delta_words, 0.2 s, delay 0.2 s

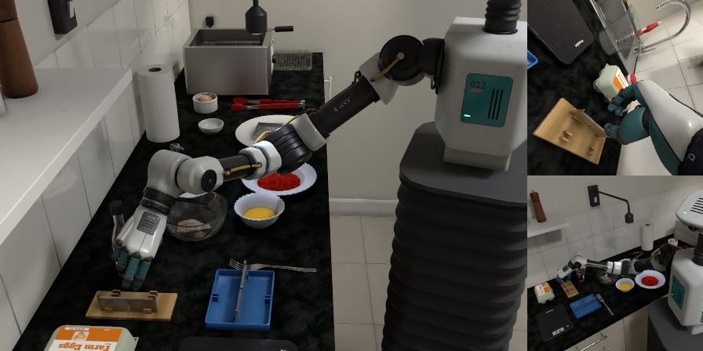R -272 715 851, -42 91 -3, -7 -7 -100, 22, tips 16 28 125, 24 65 126, 6 65 125, -10 40 66, -22 39 60. Base. Camera 818, -1 50 87, 100 3 0

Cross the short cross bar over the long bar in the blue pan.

R right 1 down 46 away 1 open 1t500500500i500500500m500500500l500501500 B500500500
